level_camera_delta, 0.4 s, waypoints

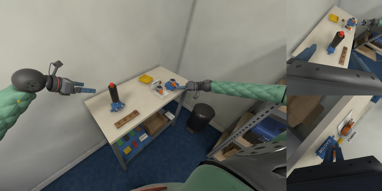R 291 571 684, -80 44 41, -60 -62 -51, 9. L -296 360 434, 54 62 57, 79 -14 -60, 110. Base. Camera 1421, 0 69 72, 100 0 0

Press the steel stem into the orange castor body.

R497500504500500500491 L500500500 B500500500
